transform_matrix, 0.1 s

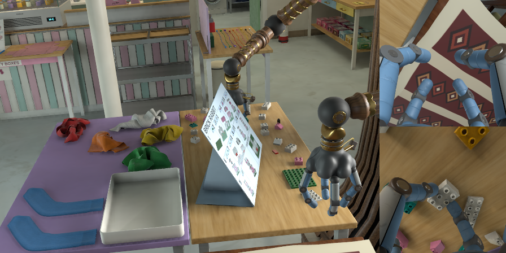R 591 -205 34, 0 1 -100, 100 4 0, 27, tips 0 -23 178, 142 0 161, 0 23 178, -142 0 161. L 449 692 159, 0 0 -100, -99 15 0, 60, tips 0 40 179, 40 0 179, 0 -40 179, -40 0 179. Base. Camera 858 1739 909, -2 -91 -41, -99 6 -8
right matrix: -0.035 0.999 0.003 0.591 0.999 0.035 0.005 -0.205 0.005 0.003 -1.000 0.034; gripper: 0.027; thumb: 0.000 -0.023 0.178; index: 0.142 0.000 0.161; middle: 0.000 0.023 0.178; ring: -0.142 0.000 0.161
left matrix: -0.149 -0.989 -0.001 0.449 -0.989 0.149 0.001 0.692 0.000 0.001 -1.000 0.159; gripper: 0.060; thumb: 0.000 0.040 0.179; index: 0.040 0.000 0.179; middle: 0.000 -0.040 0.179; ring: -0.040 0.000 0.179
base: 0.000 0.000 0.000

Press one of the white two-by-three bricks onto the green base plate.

right matrix: -0.119 0.993 0.001 0.564 0.993 0.119 0.003 -0.201 0.003 0.002 -1.000 0.055; gripper: 0.012; thumb: 0.000 -0.012 0.173; index: 0.135 0.000 0.167; middle: 0.000 0.007 0.170; ring: -0.135 0.000 0.167
left matrix: -0.149 -0.989 -0.002 0.449 -0.989 0.149 0.001 0.692 0.000 0.002 -1.000 0.160
